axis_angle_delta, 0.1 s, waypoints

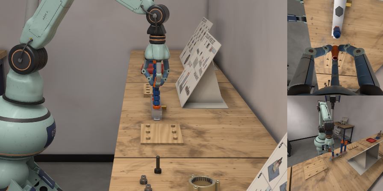R 465 -118 1005, -1 0 -100, 92 -40 -1, 19, tips 0 -17 146, 15 9 146, -16 9 146. Base. Camera 405 -1854 1410, 1 97 -25, 100 -1 0

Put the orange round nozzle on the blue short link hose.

position: 0.5 2.3 0.8; rotation: 0.44 0.21 0.87 0.7; gripper: 0.4; thumb: 0.0 1.8 -0.9; index: -2.0 -1.4 -1.4; middle: 2.3 -1.2 -1.4
base: 0.0 0.0 0.0
